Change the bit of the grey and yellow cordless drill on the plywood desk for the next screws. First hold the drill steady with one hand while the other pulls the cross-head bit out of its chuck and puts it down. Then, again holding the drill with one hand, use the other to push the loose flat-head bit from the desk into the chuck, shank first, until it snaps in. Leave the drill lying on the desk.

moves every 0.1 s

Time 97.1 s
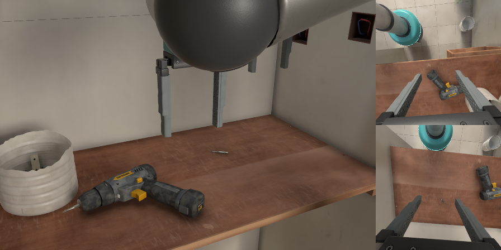C523 R547553458501600500409501457080e612503446 L501558386500600500410500457080e505505318

L500500500500500500460
R493499496501499501500 L496499502501496500460
R482498490504497503500 L489497505501489499460
R469496482507495506500 L479495509503480499464
R457494475509492510500 L470493513504471499500
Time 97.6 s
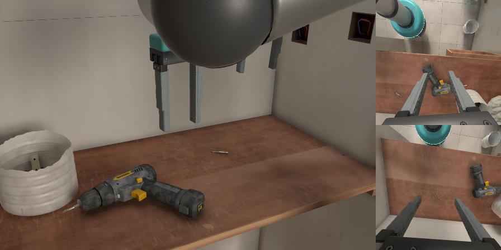C523 R537552452494600507412498452080e608502444 L494557389500600503422502438043e504505320

R452493471511490513500 L465492515505466499500
R453492471513489515500 L463491516505464500500
R457492473512489516500e489506489 L462491517506463501500
R463492476510490516500e493508491 L461491517506464502500
R466492477510491516500e496508493 L461491517505464503500
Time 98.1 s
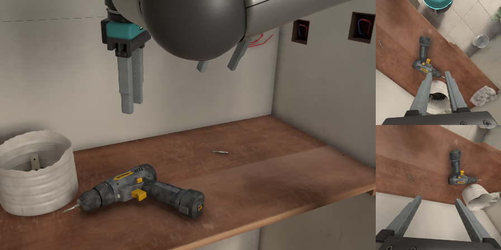C523 R513548437463590524426487434080e601503437 L473552397494599512480511403030e501505327

R467491477510491518500 L461490517505463504500
R467491475509490519500 L460491516504463504500
R467490475509490520500 L460491515504463505500
R471490478507492519500e500503498 L461491514503464506500
R479492482505494516500e500501499 L463491513502465506500
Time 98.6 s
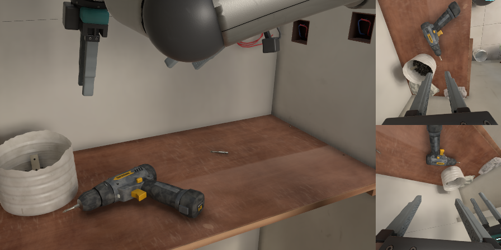C523 R496542425431567528444476421080e599506434 L452547405479597510546519413030e500510344

R488495489503496510500 L470492511502471505500
R495499495 L479494507501480504500
L488497503500489503500
L495499501
L499500501
